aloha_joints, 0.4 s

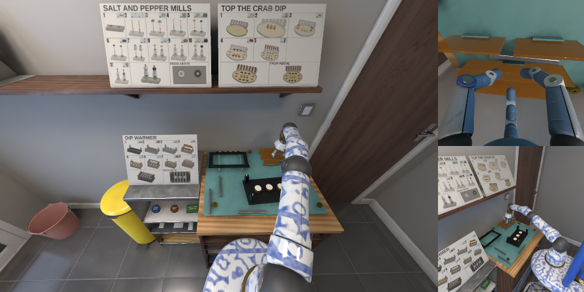R joints 25 73 15 31 -16 61 -78, 736 -264 73, 26 -10 -96, 48 88 4, 38, tips 0 -27 147, 24 13 147, -24 13 147. Torso joints 582. Base. Camera 25 150 755, 76 -1 -65, -2 -100 0
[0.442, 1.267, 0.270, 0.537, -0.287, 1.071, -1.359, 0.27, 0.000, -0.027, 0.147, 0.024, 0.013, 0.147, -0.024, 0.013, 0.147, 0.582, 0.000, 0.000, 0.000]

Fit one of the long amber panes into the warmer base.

[0.437, 1.299, 0.267, 0.514, -0.288, 1.060, -1.360, 0.17, 0.000, -0.020, 0.146, 0.017, 0.010, 0.145, -0.018, 0.010, 0.145, 0.582, 0.000, 0.000, 0.000]
